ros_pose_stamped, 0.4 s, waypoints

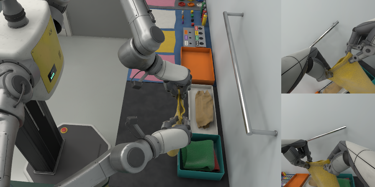R 612 -249 356, 19 85 -49, 97 -9 22, 0, tips 17 42 134, 18 59 135, 7 48 68, -11 46 61. L 617 -162 367, 24 7 -97, -97 5 -24, 0, tips 16 -39 135, 18 -55 136, 7 -49 68, -11 -47 60. Base. Camera 525 -720 1036, -5 64 -77, 100 7 0
right_pose: {position: {x: 0.6116, y: -0.2494, z: 0.3563}, orientation: {x: -0.599, y: -0.622, z: -0.429, w: 0.263}}
right_gripper: {position: 0.0000}
right_thumb: {thumb_x: 0.0171, thumb_y: 0.0417, thumb_z: 0.1338}
right_index: {index_x: 0.0176, index_y: 0.0588, index_z: 0.1350}
right_middle: {middle_x: 0.0073, middle_y: 0.0482, middle_z: 0.0675}
right_ring: {ring_x: -0.0110, ring_y: 0.0461, ring_z: 0.0605}
left_pose: {position: {x: 0.6168, y: -0.1621, z: 0.3669}, orientation: {x: -0.685, y: 0.717, z: -0.060, w: 0.113}}
left_gripper: {position: 0.0000}
left_thumb: {thumb_x: 0.0165, thumb_y: -0.0386, thumb_z: 0.1353}
left_index: {index_x: 0.0179, index_y: -0.0555, index_z: 0.1356}
left_middle: {middle_x: 0.0069, middle_y: -0.0487, middle_z: 0.0675}
left_ring: {ring_x: -0.0108, ring_y: -0.0468, ring_z: 0.0603}
base: {forward: 0.0000, left: 0.0000, turn_left: 0.000}

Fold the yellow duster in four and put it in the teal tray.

right_pose: {position: {x: 0.6175, y: -0.2553, z: 0.3038}, orientation: {x: -0.593, y: -0.625, z: -0.438, w: 0.256}}
right_thumb: {thumb_x: 0.0180, thumb_y: 0.0573, thumb_z: 0.1280}
right_index: {index_x: 0.0203, index_y: 0.0431, index_z: 0.1285}
right_middle: {middle_x: 0.0072, middle_y: 0.0482, middle_z: 0.0674}
right_ring: {ring_x: -0.0110, ring_y: 0.0457, ring_z: 0.0604}
left_pose: {position: {x: 0.6220, y: -0.1686, z: 0.3142}, orientation: {x: -0.683, y: 0.718, z: -0.069, w: 0.118}}
left_thumb: {thumb_x: 0.0183, thumb_y: -0.0589, thumb_z: 0.1278}
left_index: {index_x: 0.0208, index_y: -0.0367, index_z: 0.1280}
left_middle: {middle_x: 0.0069, middle_y: -0.0490, middle_z: 0.0676}
left_ring: {ring_x: -0.0108, ring_y: -0.0461, ring_z: 0.0606}
base: {forward: 0.0001, left: -0.0001, turn_left: 0.000}
